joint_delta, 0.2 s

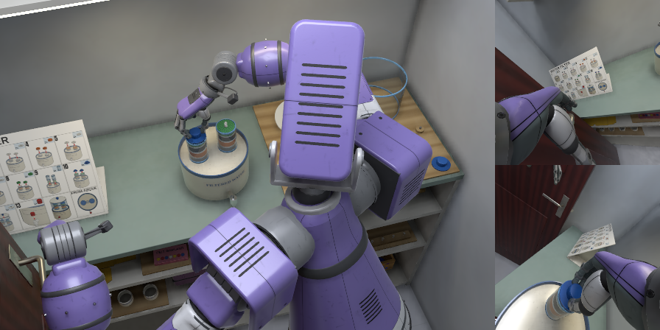R joints 106 40 -95 86 103 -49 -22, 550 -87 236, 0 -1 -100, 46 89 0, 26, tips 15 27 124, 24 67 125, 7 68 125, -10 40 62. L joints 21 60 24 127 63 -96 21, 392 376 312, 0 0 -100, -100 0 0, 96, tips 15 12 123, 21 -106 124, 4 -106 125, -13 -107 122. Torso joints 497. Base. Camera -299 445 1307, 48 -40 -78, -67 -74 -3

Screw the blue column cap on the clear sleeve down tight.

R543514439584322549838485t501512497i499495499m500495498r500500497 L500500499500500500500500 B500500500
